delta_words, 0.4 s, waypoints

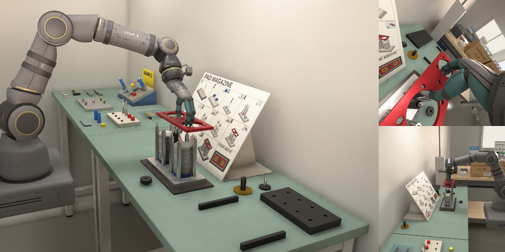R -7 300 1063, 0 100 0, 46 0 -89, 49, tips 13 8 105, 20 69 105, 6 69 105. Base. Camera 1340, 1 29 96, 100 -3 0

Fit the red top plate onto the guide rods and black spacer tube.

R left 24 down 14 away 40 tipaway 0 close 15t501517498i500491499m499492498
